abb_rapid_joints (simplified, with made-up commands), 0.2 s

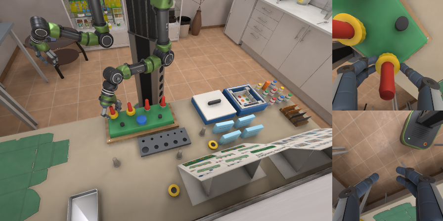R joints 20 -6 128 -29 -92 -141, 396 -390 212, 0 0 -100, -37 93 0, 37, tips 0 -28 146, 12 27 147, -12 26 147. L joints -15 -12 114 -9 -63 -167, 443 139 99, 0 1 -100, 100 -6 0, 47, tips 0 33 145, 12 -30 146, -12 -31 146. Torso joints 773. Base. Camera 777 655 814, -56 -29 -78, -50 86 4
T_ROB_R: MoveAbsJ [19.8,-6.4,128.3,-28.7,-92.3,-140.5], v10, fine, tool0;
T_ROB_R: g_MoveTo 37.3;
T_ROB_R: Set_thumb [0.0,-28.0,145.6];
T_ROB_R: Set_index [11.5,26.6,146.7];
T_ROB_R: Set_middle [-11.5,26.3,147.0];
T_ROB_L: MoveAbsJ [-15.3,-12.1,113.8,-8.9,-62.5,-167.1], v10, fine, tool0;
T_ROB_L: g_MoveTo 46.6;
T_ROB_L: Set_thumb [0.0,33.3,145.0];
T_ROB_L: Set_index [11.5,-30.1,146.2];
T_ROB_L: Set_middle [-11.5,-30.8,146.3];
Set_torso [772.6];
Set_base [0.0,0.0,0.0];

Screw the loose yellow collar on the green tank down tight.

T_ROB_R: MoveAbsJ [19.8,-6.4,128.2,-28.7,-92.3,-140.5], v10, fine, tool0;
T_ROB_R: g_MoveTo 37.6;
T_ROB_R: Set_thumb [0.0,-28.9,145.6];
T_ROB_R: Set_index [11.5,27.1,146.8];
T_ROB_R: Set_middle [-11.5,26.2,147.0];
T_ROB_L: MoveAbsJ [-16.2,-11.9,113.7,-13.0,-63.6,-160.1], v100, fine, tool0;
T_ROB_L: g_MoveTo 51.1;
T_ROB_L: Set_thumb [0.0,35.2,145.0];
T_ROB_L: Set_index [11.5,-33.1,146.2];
T_ROB_L: Set_middle [-11.5,-34.4,146.3];
Set_base [-0.1,0.0,0.0];
